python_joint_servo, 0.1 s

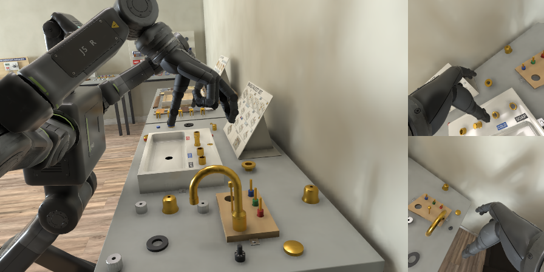R joints 154 71 -108 106 97 -90 34, 420 -362 362, 0 1 -100, 100 0 0, 96, tips 15 -12 123, 24 105 124, 6 106 125, -10 40 66, -22 39 60. L joints 121 33 -85 108 80 -91 74, 479 81 288, 0 0 -100, -100 0 0, 96, tips 15 12 123, 24 -105 124, 6 -106 125, -10 -40 66, -22 -39 60. Torso joints 238. Base. Camera 391 -920 519, 5 94 -33, 99 -8 -6
right.servo_j([2.686, 1.233, -1.893, 1.848, 1.701, -1.574, 0.598])
right.gripper.move(0.096)
right.move_thumb(0.015, -0.012, 0.123)
right.move_index(0.024, 0.105, 0.124)
right.move_middle(0.006, 0.106, 0.125)
right.move_ring(-0.010, 0.040, 0.066)
right.move_little(-0.022, 0.039, 0.060)
left.servo_j([2.107, 0.579, -1.488, 1.877, 1.404, -1.594, 1.290])
left.gripper.move(0.096)
left.move_thumb(0.015, 0.012, 0.123)
left.move_index(0.024, -0.105, 0.124)
left.move_middle(0.006, -0.106, 0.125)
left.move_ring(-0.010, -0.040, 0.066)
left.move_little(-0.022, -0.039, 0.060)
torso.move(0.238)
base.move(0.000, 0.000, 0.000)

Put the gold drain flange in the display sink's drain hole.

right.servo_j([2.687, 1.232, -1.892, 1.850, 1.701, -1.576, 0.599])
right.move_index(0.023, 0.106, 0.124)
right.move_little(-0.021, 0.039, 0.059)
left.servo_j([2.107, 0.581, -1.487, 1.880, 1.405, -1.595, 1.291])
left.move_index(0.024, -0.106, 0.124)
left.move_middle(0.005, -0.106, 0.125)
left.move_little(-0.021, -0.039, 0.060)
base.move(0.009, -0.021, 0.011)
